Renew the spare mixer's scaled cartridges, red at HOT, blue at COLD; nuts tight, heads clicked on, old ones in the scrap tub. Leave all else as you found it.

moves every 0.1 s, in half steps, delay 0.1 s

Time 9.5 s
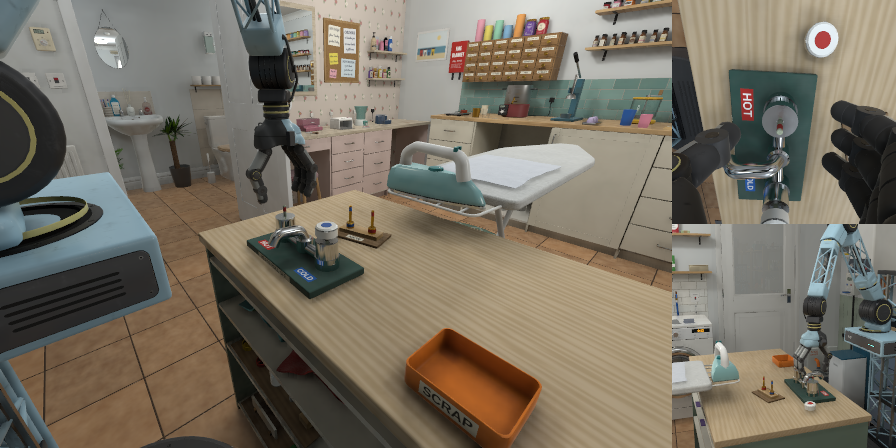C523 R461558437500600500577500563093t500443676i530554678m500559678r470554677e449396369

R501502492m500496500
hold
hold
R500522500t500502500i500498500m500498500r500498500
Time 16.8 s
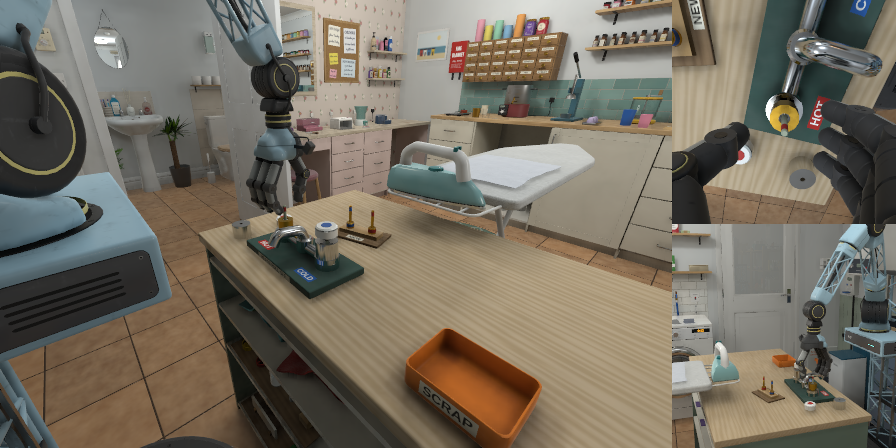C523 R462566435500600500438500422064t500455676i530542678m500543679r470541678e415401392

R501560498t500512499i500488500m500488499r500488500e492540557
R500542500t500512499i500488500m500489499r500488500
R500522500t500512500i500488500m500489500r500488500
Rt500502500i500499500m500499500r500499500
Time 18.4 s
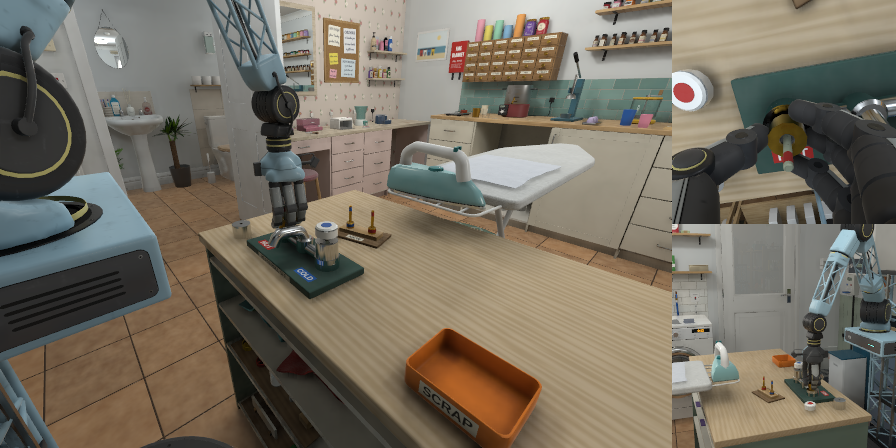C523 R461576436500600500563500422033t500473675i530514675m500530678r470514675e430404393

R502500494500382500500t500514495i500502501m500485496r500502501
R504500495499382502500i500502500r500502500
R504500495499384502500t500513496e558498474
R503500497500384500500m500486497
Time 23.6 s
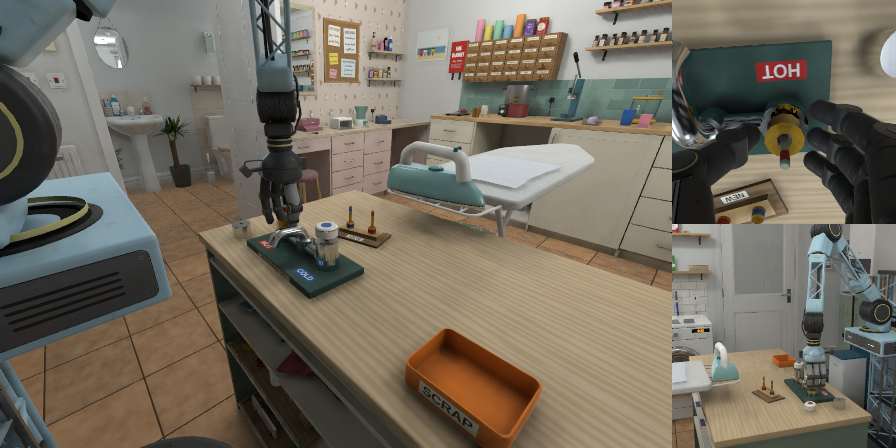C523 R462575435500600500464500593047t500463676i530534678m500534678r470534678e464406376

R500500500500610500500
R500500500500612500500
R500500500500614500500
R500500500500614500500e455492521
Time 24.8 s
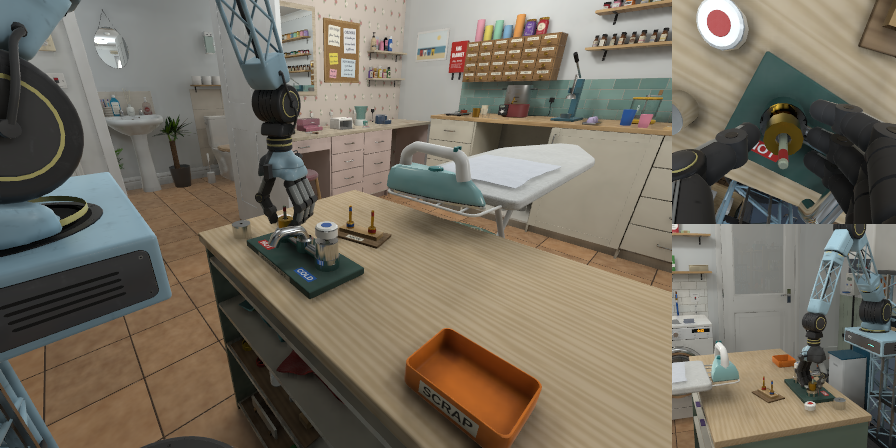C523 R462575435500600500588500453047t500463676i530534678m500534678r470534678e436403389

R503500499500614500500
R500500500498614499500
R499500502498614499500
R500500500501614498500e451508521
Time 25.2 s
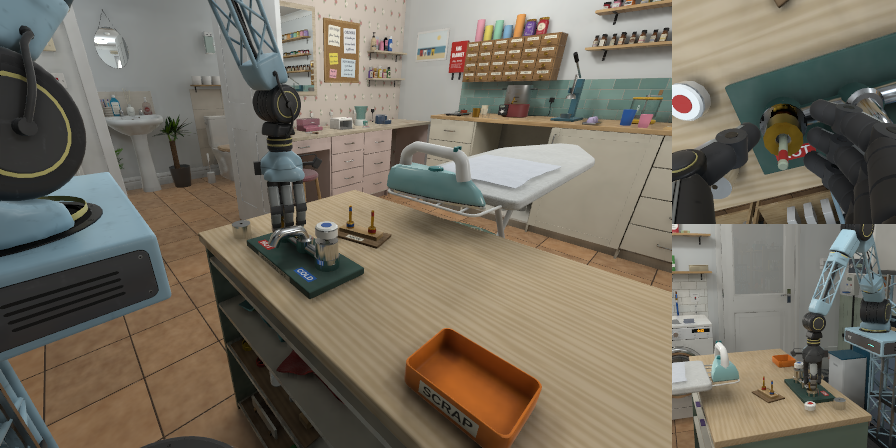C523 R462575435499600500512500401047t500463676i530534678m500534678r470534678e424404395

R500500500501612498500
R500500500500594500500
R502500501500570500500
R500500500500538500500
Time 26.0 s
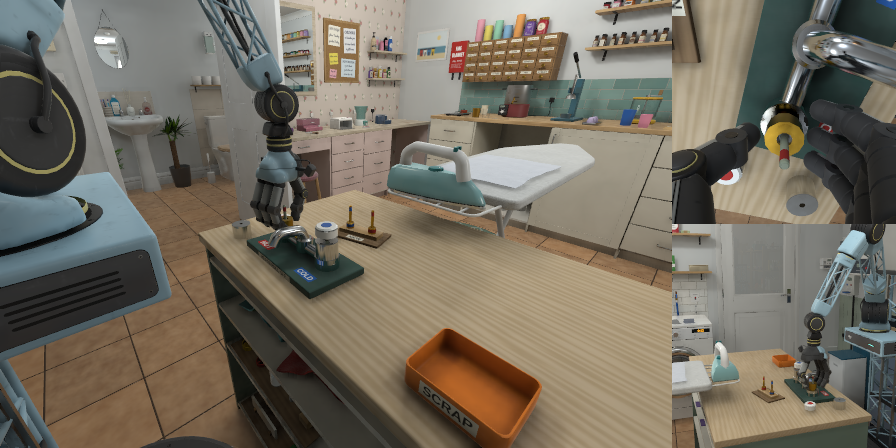C523 R462575435500600500442500419047t500463676i530534678m500534678r470534678e415406400

hold
R500500500500504500500t500504500i500497500m500496500r500497500
R500500500500510500500t500507500i500493500m500493500r500493500
Rt500510500i500490500m500490500r500490500
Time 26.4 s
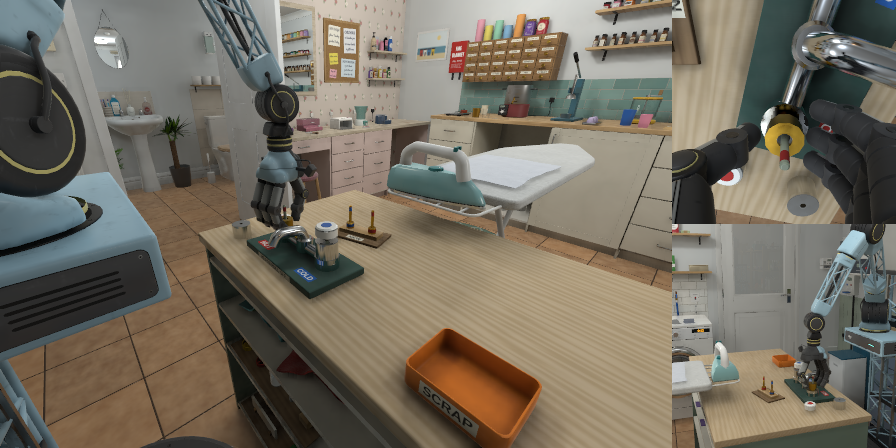C523 R462575435500600500440500420044t500465676i530532678m500532678r470532678e415406400

Rt500505500i500495500m500495500r500495500e487504506
Rt500501500i500495500m500500499r500495500
R497500501498496499500t500513495i500495498m500491497r500495498
R500500500500474500500t500527489i500489496m500484495r500489496
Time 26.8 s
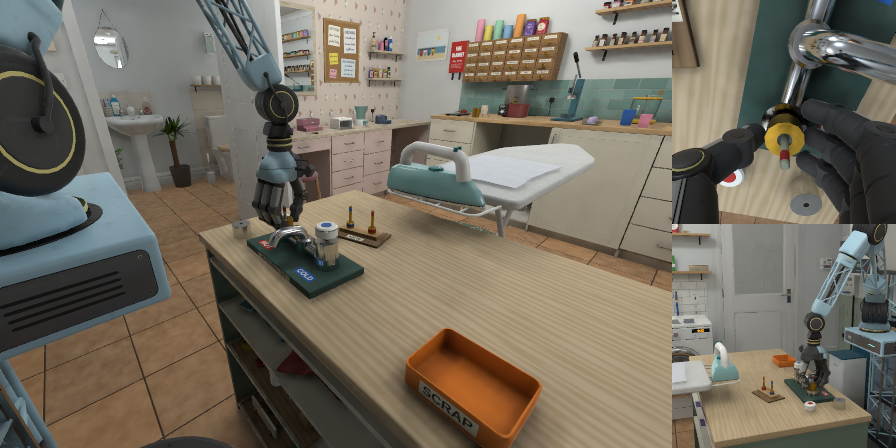C523 R462575435500600500438500421037t500469676i530524678m500530678r470524678e413407401

R500500500500448500500t500533485i500486495m500480494r500486495
R499498497500420500500t500530487i500490497m500479494r500490497
R498498495500398500500t500526489m500477494
R499498493500388500500t500523491i500500501m500477494r500500501
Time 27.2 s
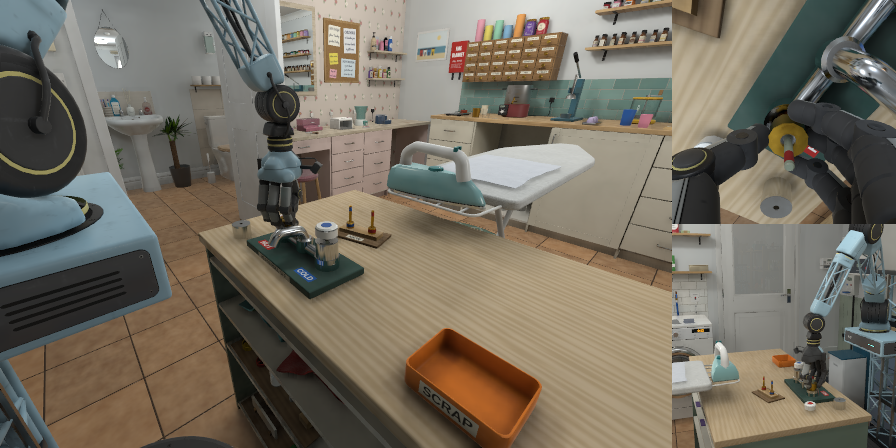C523 R462575436500600500478500403033t500475675i530511673m500531678r470511673e417406399

R499498491500384500500t500519493i500503501m500481495r500503501
R499498491500382500500t500517494i500504502m500482496r500504502
R501498492502382501500t500515495r500504502
R503498493501384503500t500515495i500503501m500483496r500503501
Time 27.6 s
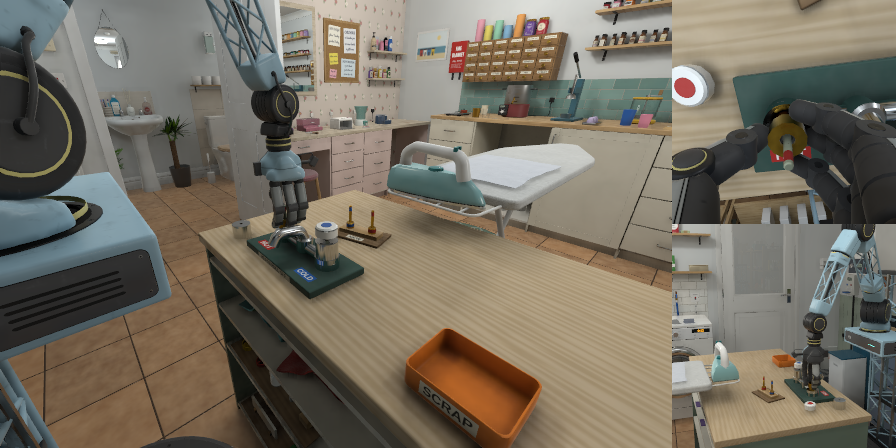C523 R461575436501600500566499425034t500474675i530514675m500531679r470514675e429403393

R504498495499384502500t500514496i500503501m500484496r500503501
R504498495500382500500t500513496i500503501m500486497
R503498497502382501500t500513496r500502501
R503500497502382501500t500512496i500502500r500502500
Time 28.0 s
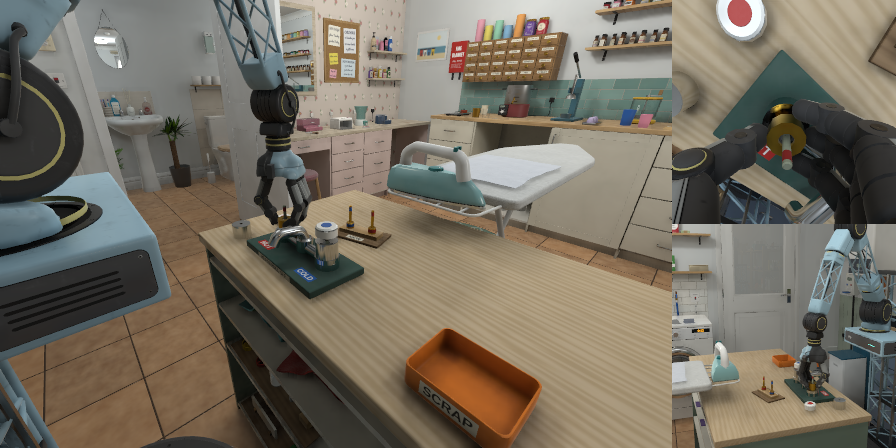C523 R461575435500600500599500490034t500473676i530517676m500530679r470517676e436403390

R505500498500382500500m500487496
R504498500500384500500i500501500
R504500500499384502500t500513496
R504500500499382502500t500515495i500499500m500486496r500499500
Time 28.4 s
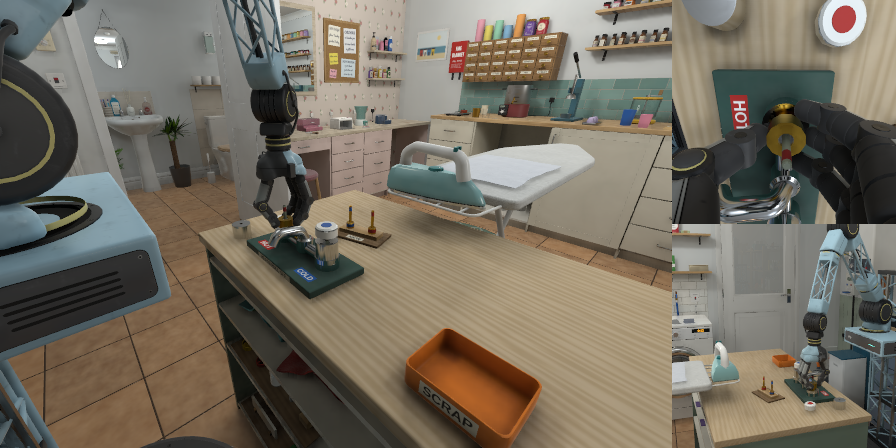C523 R461575435500600500566500575034t500473676i530518676m500530679r470518676e448403384

R504498501500382500500t500516495m500485496
R504498501502384501500i500498500m500484496r500497500
R501500503502384501500r500498500
R501500503500384500500e558514474
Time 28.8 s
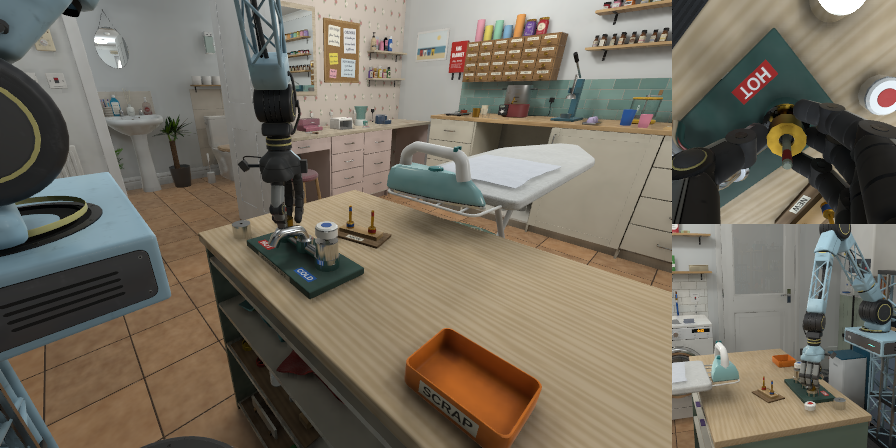C523 R462575434500600500498500600034t500473676i530517676m500530679r470517676e455404380

R501498503500386500500t500513496i500501500m500485496r500501500
R500498504500390500500t500512496m500487497r500502500
R499500504500392500500t500511496i500502500m500488497
R497500503500394500500t500511497m500486497
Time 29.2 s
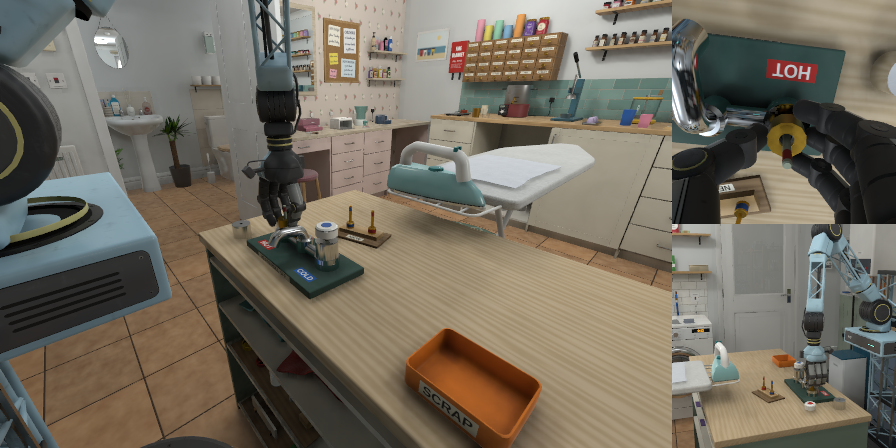C523 R462575435501600500426500567034t500473676i530517676m500530679r470517676e466407375

R497498501500394500500t500512496
R497500501500394500500t500514495i500499500m500485496r500499500
R497500501499396502500
R497500501499398502500m500486496
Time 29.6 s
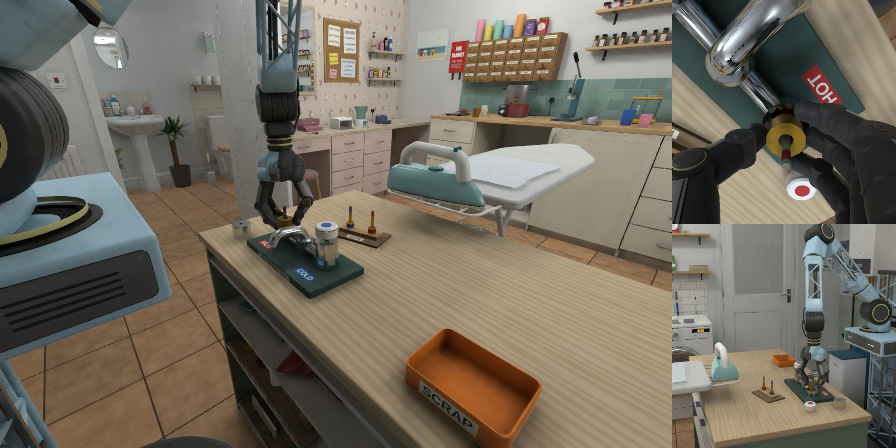C523 R462575435501600500400501496034t500472676i530518676m500530679r470518676e477411370

R497500501500400500500
R496498500500402500500e550530477
R496498499500404500500
R496500499500406500500
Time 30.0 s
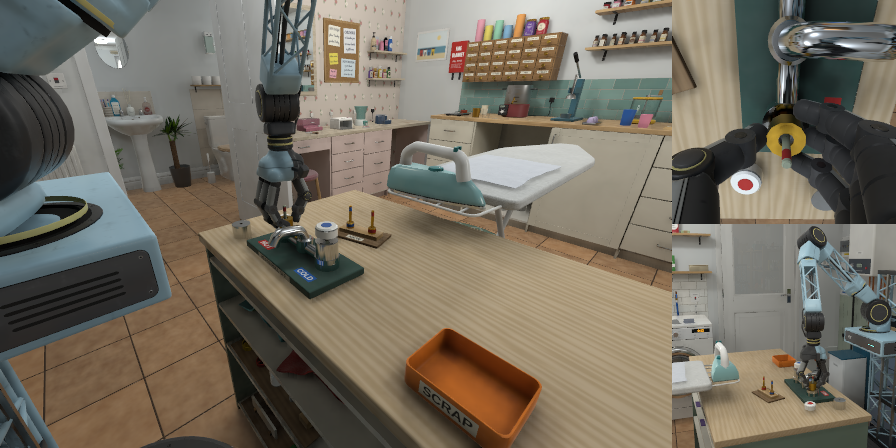C523 R462575435500600499428500431034t500473676i530517676m500530679r470517676e487417365

R496500499500410500500
R497500497500420500500
R499498497502438501500e542534476
R499500497500466500500
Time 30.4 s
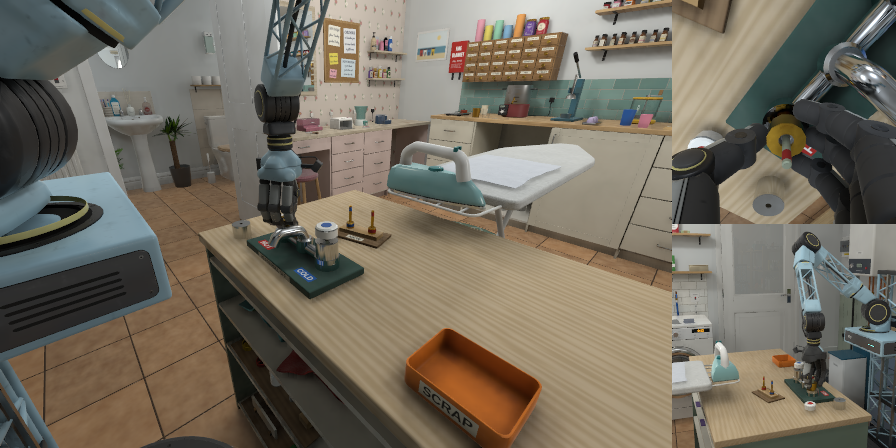C523 R462575436500600500485500401034t500473676i530517676m500530679r470517676e498425360

hold
hold
hold
R500498496502496501500t500509498m500490498
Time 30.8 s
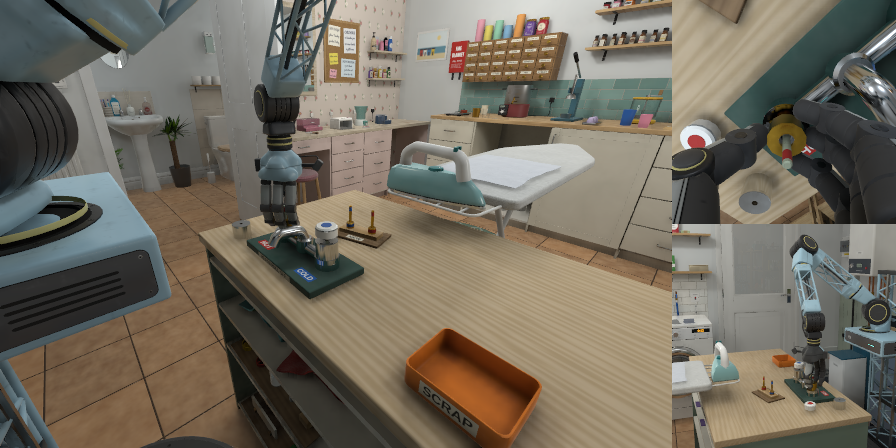C523 R462575436500600500490500400034t500473676i530517676m500530679r470517676e499427360

R497498497500492500500t500502500m500498500
R499500497500494500500t500499500m500501500
R499500497500502500500i500501500r500501500
R500500496500526500500t500500499i500502500m500501500r500502500e496494500
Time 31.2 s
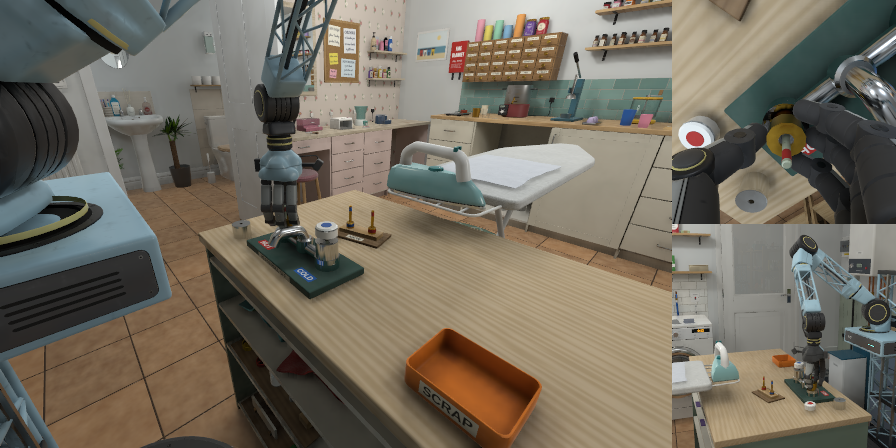C523 R462575435500600500493500400037t500471676i530517676m500532679r470517676e500427359

R499500497500552500500t500500499m500501500
R501500498500572500500t500498499i500504500m500504500r500504500
R501500498500586500500t500493499i500512501m500506499r500512501
R501498498500592500500t500492500i500513502m500504499r500513502
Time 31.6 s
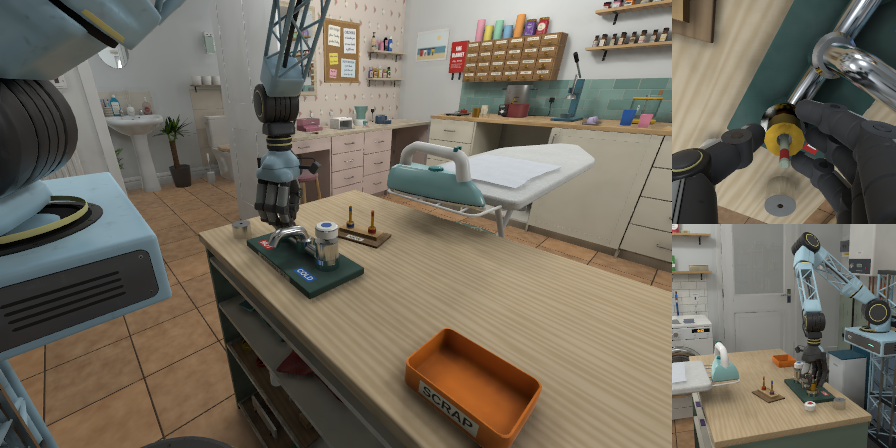C523 R462575435500600500455500411042t500468676i530521676m500534679r470520676e496424361

R500498500500594500500m500501499r500511501
R500500500500596500500t500499501i500506501m500499500r500506501e458472518
R500500500500596500500m500498500
R500500500500596500500
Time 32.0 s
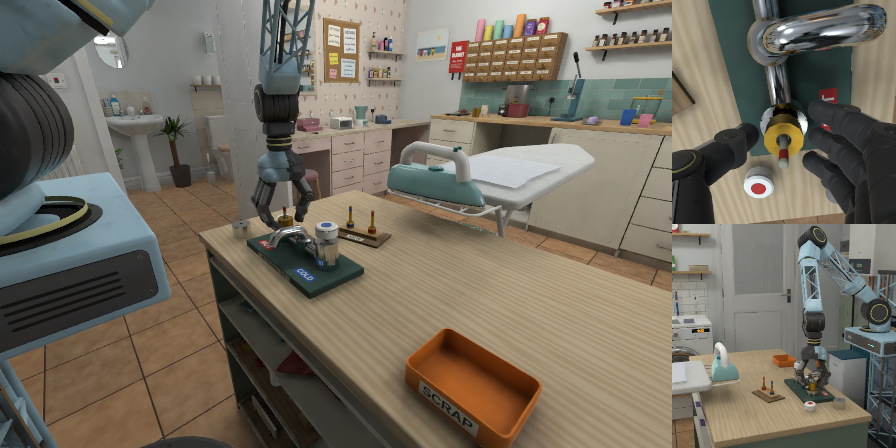C523 R462575435500600500405500469049t500463676i530533678m500535678r470533678e485415366

R500498500500598500500t500501500
R500498500500598500500
R501500498500600500500r500501500
R500500500500602500500
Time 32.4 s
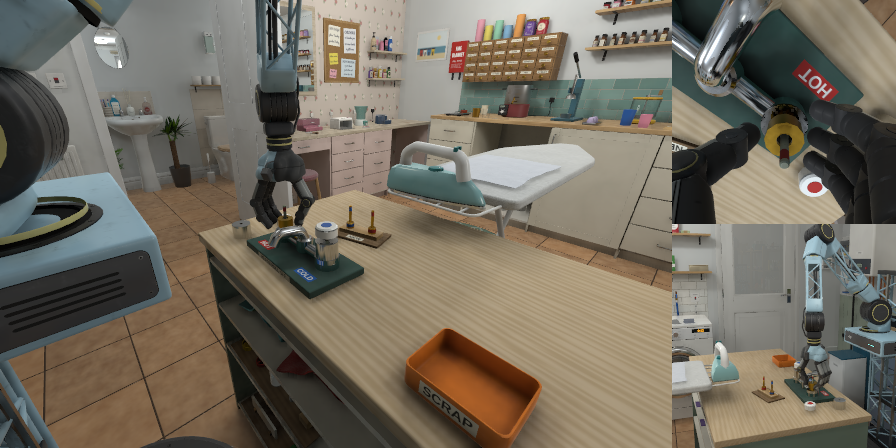C523 R462575435500600500409500541048t500463676i530534678m500534678r470533678e474410371

R500500500500604500500
R500498500500606500500
R501498498500608500500
R500500500500610500500e460488520
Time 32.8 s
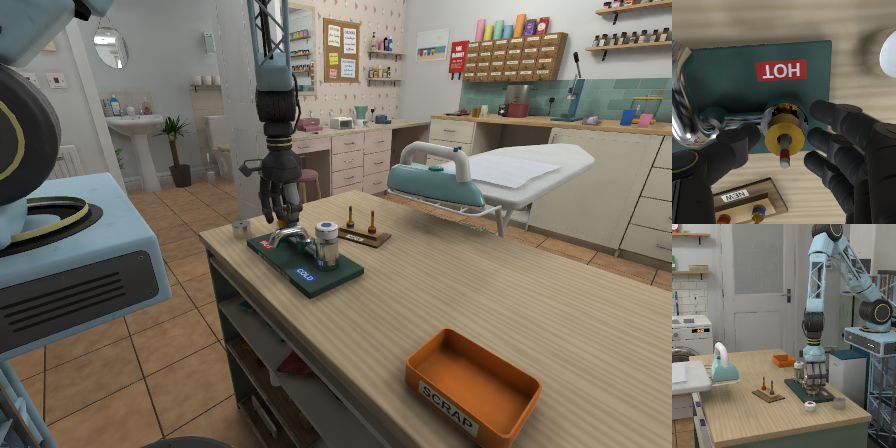C523 R462575435500600500455500589048t500463676i530534678m500534678r470534678e466407375

R500500500500610500500
R500500500500612500500
R498500499500614500500
R498500499500614500500
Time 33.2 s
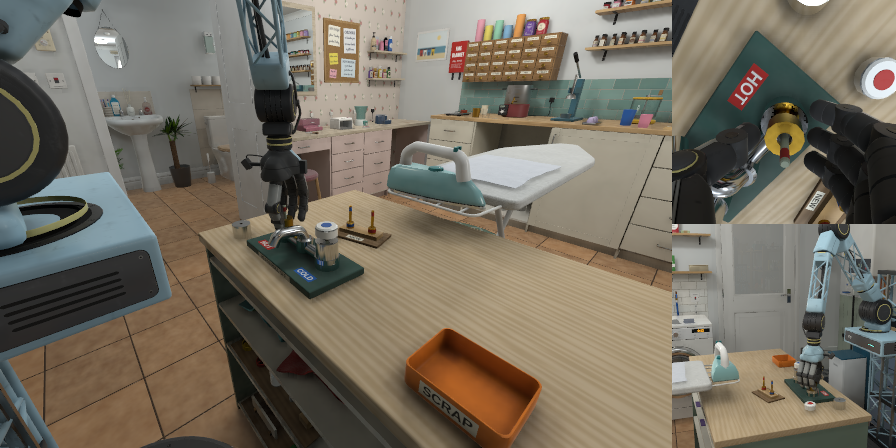C523 R462575435500600500535500594048t500463676i530534678m500534678r470534678e457404380

R500498500500614500500
R500498500500614500500
R500500500500614500500
R500500500500614500500
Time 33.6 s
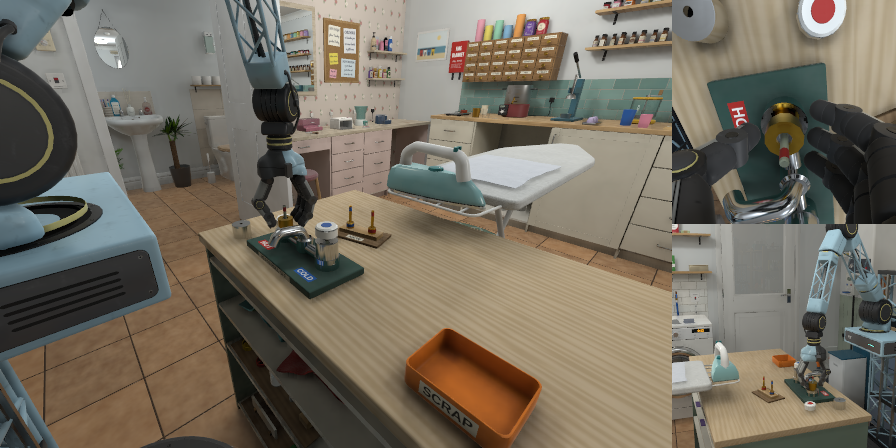C523 R462575435500600500597500526048t500463676i530534678m500534678r470534678e444402385

R500500500500616500500
R500500500500616500500
R500500500498614499500
R500500500498614499500
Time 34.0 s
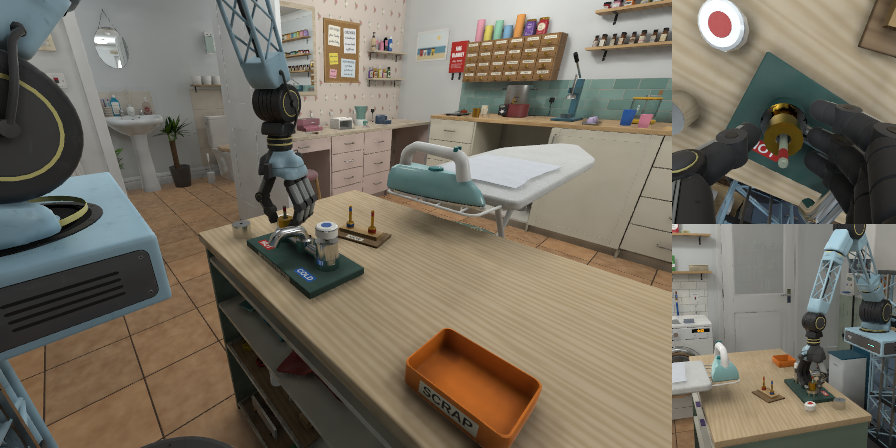C523 R462575435499600500588501453048t500463676i530534678m500534678r470534678e437402389

R499500502501614498500e455504521
R500500500501614498500
R500500500500614500500
R500500500500612500500
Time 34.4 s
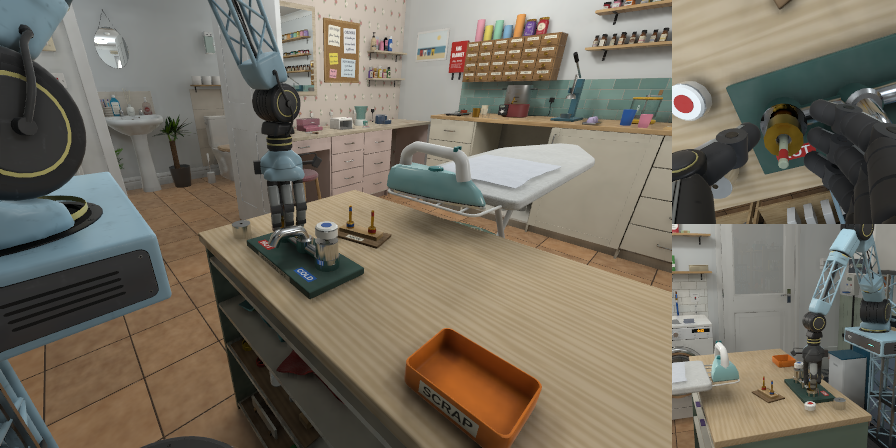C523 R462575435500600500523500403048t500463676i530534678m500534678r470534678e427403394

R500500500498608499500
R500500500498592499500
R499500502500572500500
R500500500500542500500
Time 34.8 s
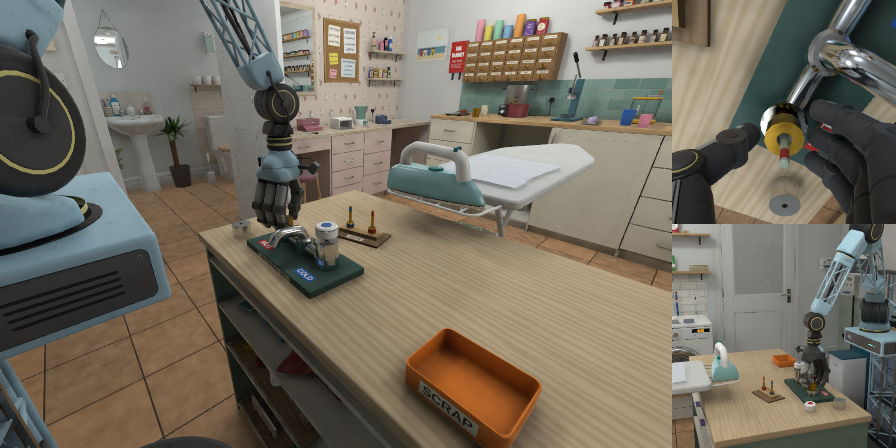C523 R462575435500600500452500412048t500463676i530534678m500534678r470534678e417406399

hold
hold
R500500500500504500500t500502500i500499500m500498500r500499500
R501500498500508500500t500506500i500496500m500495500r500496500
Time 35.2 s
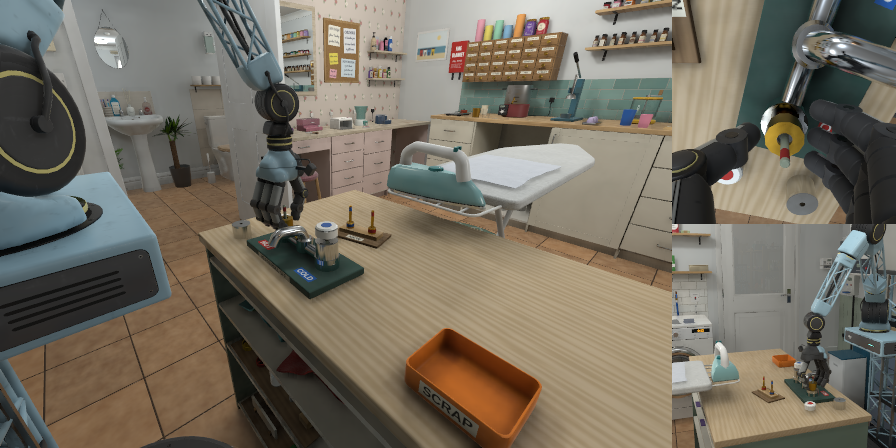C523 R462575435500600500441500419047t500463676i530534678m500534678r470534678e414406400

Rt500509500i500492500m500492500r500492500
R500500500t500506500i500495500m500495500r500490500
Rt500506500i500496500m500495500r500496500
R500500500500496500500t500500499i500496500m500500499r500496500e490502503
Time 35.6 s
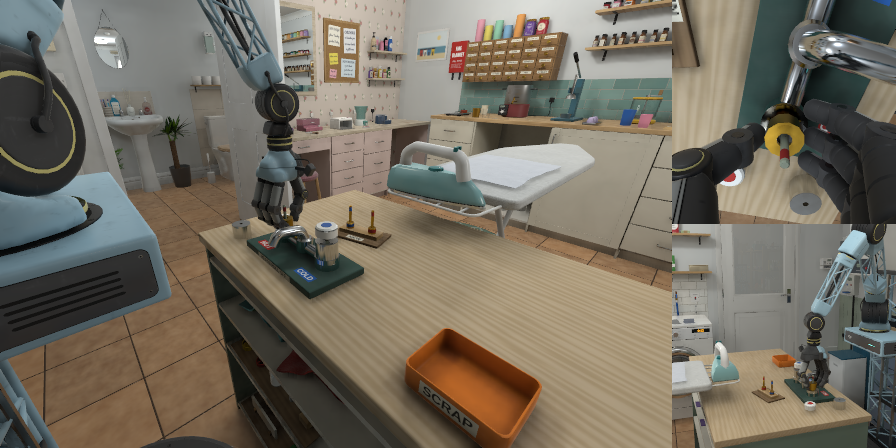C523 R462575435500600500438500421036t500470676i530527678m500530679r470525678e414407400

R500500500500476500500t500508497i500497499m500495498r500498499e494500500
R500500500500450500500t500521492i500491497m500487496r500491497
R501498498500422500500t500533486i500486495m500481494r500486495
R499498497500402500500t500533486i500487496m500479494r500486496
